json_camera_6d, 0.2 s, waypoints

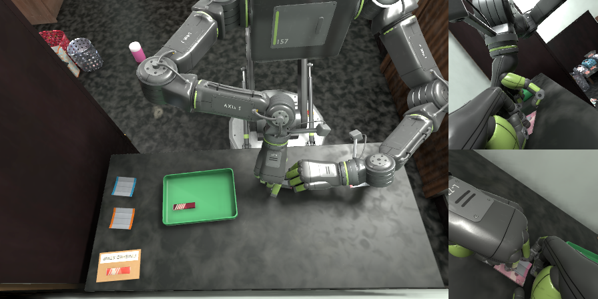R 144 76 762, 12 32 94, -20 93 -30, 30, tips 16 16 107, 16 79 108, 6 44 74, -10 40 66, -21 39 60. L 178 80 753, -53 36 77, 85 26 47, 0, tips 21 -44 80, 17 -49 125, 6 -43 74, -10 -40 67, -22 -39 60. Base. Camera 1512, -9 -44 -89
{"right": {"position": [0.144, 0.076, 0.762], "rotation": [0.971, 0.156, -0.181, -0.205, 0.933, -0.296], "gripper": 0.030, "thumb": [0.016, 0.016, 0.107], "index": [0.016, 0.079, 0.108], "middle": [0.006, 0.044, 0.074], "ring": [-0.010, 0.040, 0.066], "little": [-0.021, 0.039, 0.060]}, "left": {"position": [0.178, 0.080, 0.753], "rotation": [0.027, -0.897, 0.442, 0.847, 0.255, 0.466], "gripper": 0.000, "thumb": [0.021, -0.044, 0.080], "index": [0.017, -0.049, 0.125], "middle": [0.006, -0.043, 0.074], "ring": [-0.010, -0.040, 0.067], "little": [-0.022, -0.039, 0.060]}, "base": [0.000, 0.000, 0.000]}

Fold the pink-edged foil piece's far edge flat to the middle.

{"right": {"position": [0.146, 0.067, 0.763], "rotation": [0.971, 0.156, -0.181, -0.205, 0.933, -0.295], "gripper": 0.029, "thumb": [0.016, 0.016, 0.107], "index": [0.016, 0.077, 0.108], "middle": [0.006, 0.044, 0.074], "ring": [-0.009, 0.040, 0.065], "little": [-0.021, 0.039, 0.060]}, "left": {"position": [0.178, 0.082, 0.758], "rotation": [0.026, -0.897, 0.440, 0.853, 0.250, 0.458], "gripper": 0.000, "thumb": [0.021, -0.045, 0.081], "index": [0.018, -0.045, 0.124], "middle": [0.006, -0.043, 0.074], "ring": [-0.010, -0.040, 0.066], "little": [-0.022, -0.039, 0.060]}, "base": [0.000, -0.001, 0.000]}
